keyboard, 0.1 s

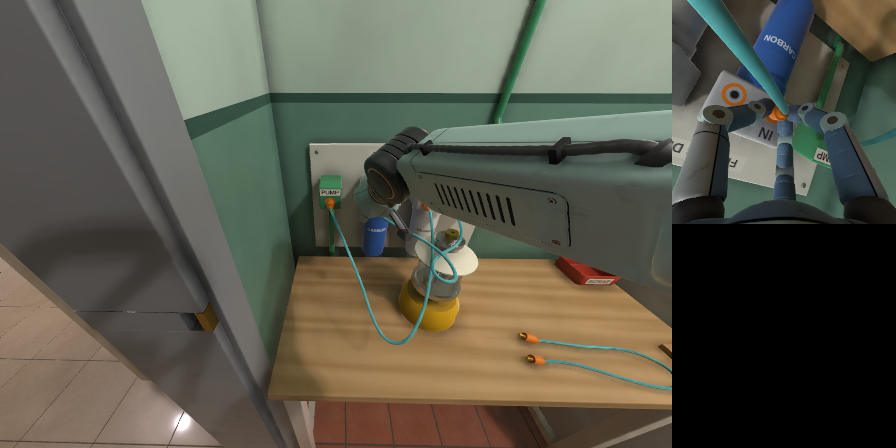R 82 270 469, -1 67 75, -100 0 -2, 10, tips 0 -20 145, 5 7 145, -8 6 147. Base. Camera 523, 0 57 82, 100 0 0

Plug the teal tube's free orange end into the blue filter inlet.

> a1 r1 x10
